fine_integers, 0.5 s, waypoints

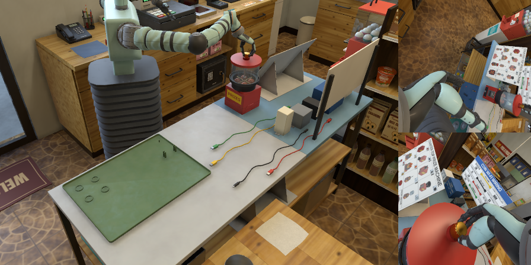R 599 -237 319, 0 1 -100, 89 -46 0, 16, tips 4 26 103, 23 55 105, 5 54 105. L 300 300 374, 36 -93 -8, -39 -23 89, 81, tips 13 10 103, 18 -89 104, 3 -90 105. Base. Camera -16 -1743 1063, 19 77 -62, 97 -23 1
59940,-23704,31851,-26833,-16258,-63,1588,435,2580,10277,2331,5499,10532,459,5358,10454,29986,29983,37392,16904,-759,6253,8060,1272,1029,10332,1782,-8901,10427,342,-8950,10525,0,0,0

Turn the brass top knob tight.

59921,-23728,31937,-27946,-14289,-64,88,2135,5080,9277,1731,3899,9932,512,4372,10007,29935,30007,37395,16947,-884,6193,8060,1269,1025,10333,1784,-8896,10429,340,-8945,10527,-4,0,-2
